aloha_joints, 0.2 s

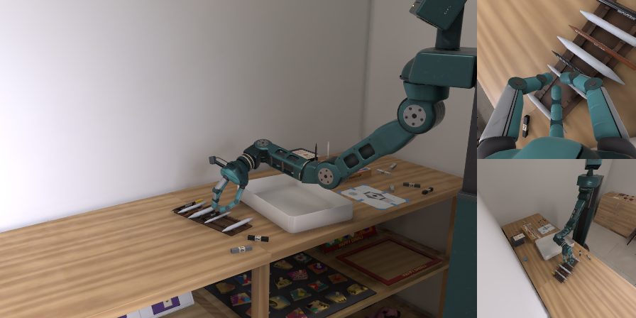R joints 1 43 60 70 -84 92, 661 168 65, 26 50 -83, 0 -86 -51, 16, tips 0 -16 152, 14 8 153, -14 8 153. Torso joints 587. Base. Camera -366 1491 747, 55 -78 -30, -81 -58 0
[0.015, 0.747, 1.053, 1.225, -1.459, 1.609, 0.11, 0.000, -0.016, 0.152, 0.014, 0.008, 0.153, -0.014, 0.008, 0.153, 0.587, 0.000, 0.000, 0.000]

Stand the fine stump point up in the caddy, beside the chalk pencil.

[0.015, 0.750, 1.079, 1.222, -1.469, 1.637, 0.10, 0.000, -0.016, 0.152, 0.014, 0.008, 0.152, -0.014, 0.008, 0.153, 0.563, 0.000, 0.000, 0.000]
